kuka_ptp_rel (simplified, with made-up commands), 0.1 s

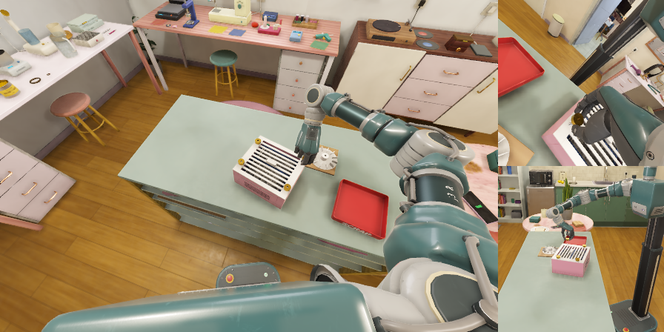R joints 66 45 -78 71 101 -107 -135, 487 -257 165, 1 1 -100, -95 30 0, 19, tips 14 27 125, 23 61 126, 6 60 125, -10 43 57, -22 41 51. Torso joints 822. Base. Head -5 58. Camera 123 -10 728, 53 -4 -85, -9 -100 0

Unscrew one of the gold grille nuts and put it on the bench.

PTP_REL {A1 -0.75, A2 2.42, A3 0.09, A4 0.50, A5 2.19, A6 2.97, A7 3.60}
GRIP(3.8)
